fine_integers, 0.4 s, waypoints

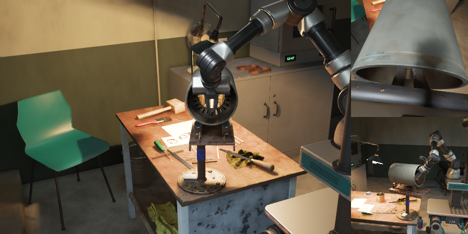R 398 339 365, 58 -31 -75, -46 -89 0, 17. Camera -844 960 868, 87 -33 -37, -37 -93 -4
39760,33904,36494,27124,-6640,10175,1714

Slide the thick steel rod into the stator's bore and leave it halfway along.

39760,33906,36392,27108,-6637,10189,3214
